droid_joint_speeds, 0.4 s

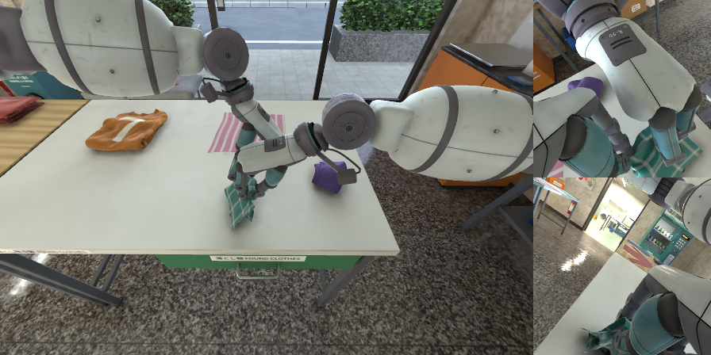R joints 114 50 -86 128 99 -38 -21, 534 42 899, 1 30 -95, 0 95 30, 0, tips 21 47 154, 29 65 155, 6 65 155. L joints 137 38 -105 109 113 -65 -24, 612 39 900, -13 30 -94, 5 95 30, 0, tips 19 -47 152, 31 -61 155, 6 -55 151. Torso joints 324. Base. Head 0 48. Camera 245 0 1272, 67 0 -74, 0 -100 0

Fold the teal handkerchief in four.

[-0.22, 0.17, 0.07, -0.01, 0.21, 0.12, -0.41, 1.00, 0.000, 0.000, 0.000, 0.000, 0.000, 0.000, 0.000, 0.000, 0.000, 0.00, -0.20, -0.08, -0.07, -0.09, -0.02, 0.11, 1.00, 0.000, 0.000, 0.000, 0.000, 0.000, 0.000, 0.000, 0.000, 0.000, 0.001, 0.000, 0.000, 0.000, 0.00, 0.00]
